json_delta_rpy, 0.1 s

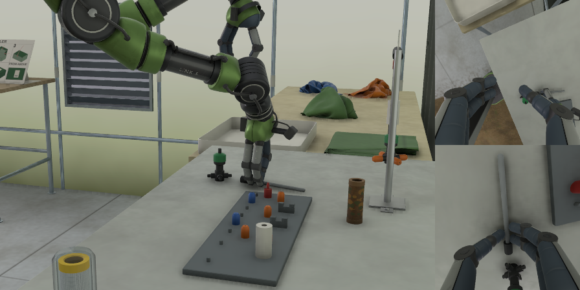R 626 -7 17, -3 2 -100, -50 -86 0, 6, tips 0 -13 145, 12 11 146, -12 10 147. L 603 210 254, -7 7 -99, 71 -70 -10, 38, tips 0 28 145, 12 -27 147, -12 -27 147. Base. Camera 454 -1258 380, 6 97 -22, 100 -6 1

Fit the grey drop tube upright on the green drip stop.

{"right": {"grip": 0.00, "thumb": {"thumb_x": 0.0, "thumb_y": -1.1, "thumb_z": 0.1}, "index": {"index_x": 0.0, "index_y": -1.3, "index_z": 0.0}}}
